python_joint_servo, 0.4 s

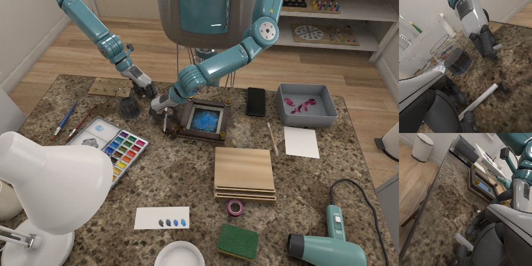R joints 89 59 -122 112 71 -18 -6, 405 -202 -2, 0 0 -100, 44 90 0, 13, tips 17 28 106, 17 67 108, 6 44 74. L joints 64 -2 -69 54 72 -54 -38, 521 -100 4, -1 0 -100, -16 99 0, 9, tips 18 -29 106, 18 -64 107, 6 -43 74. Torso joints 268. Base. Camera 1071 98 672, -60 -8 -80, -12 99 0
right.servo_j([1.550, 1.035, -2.128, 1.959, 1.245, -0.321, -0.110])
right.gripper.move(0.013)
right.move_thumb(0.017, 0.028, 0.106)
right.move_index(0.017, 0.067, 0.108)
right.move_middle(0.006, 0.044, 0.074)
left.servo_j([1.116, -0.029, -1.203, 0.941, 1.251, -0.943, -0.666])
left.gripper.move(0.009)
left.move_thumb(0.018, -0.029, 0.106)
left.move_index(0.018, -0.064, 0.107)
left.move_middle(0.006, -0.043, 0.074)
torso.move(0.268)
base.move(0.000, 0.000, 0.000)

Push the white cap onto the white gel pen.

right.servo_j([1.540, 1.029, -2.128, 1.949, 1.237, -0.312, -0.108])
right.move_thumb(0.017, 0.027, 0.106)
left.servo_j([1.136, -0.031, -1.270, 0.904, 1.321, -0.892, -0.687])
left.gripper.move(0.010)
left.move_thumb(0.017, -0.028, 0.106)
left.move_index(0.017, -0.065, 0.108)
